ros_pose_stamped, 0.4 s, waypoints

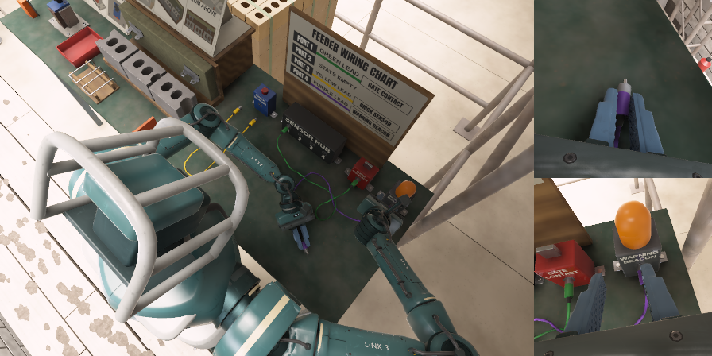R 530 -264 162, 75 1 -66, 1 -100 0, 38. L 310 -151 20, -37 -74 -57, -90 44 1, 14. Base. Camera 57 -216 1071, 30 26 -92, 66 -75 0
right_pose: {position: {x: 0.5299, y: -0.2645, z: 0.1621}, orientation: {x: -0.911, y: -0.004, z: -0.412, w: 0.002}}
right_gripper: {position: 0.0376}
left_pose: {position: {x: 0.3105, y: -0.1506, z: 0.0204}, orientation: {x: 0.469, y: -0.751, z: 0.243, w: 0.396}}
left_gripper: {position: 0.0136}
base: {forward: 0.0000, left: 0.0000, turn_left: 0.000}

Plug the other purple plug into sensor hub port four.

right_pose: {position: {x: 0.5299, y: -0.2644, z: 0.1622}, orientation: {x: -0.911, y: -0.004, z: -0.412, w: 0.002}}
left_pose: {position: {x: 0.3473, y: -0.1315, z: 0.0842}, orientation: {x: 0.623, y: -0.630, z: 0.323, w: 0.331}}
left_gripper: {position: 0.0000}
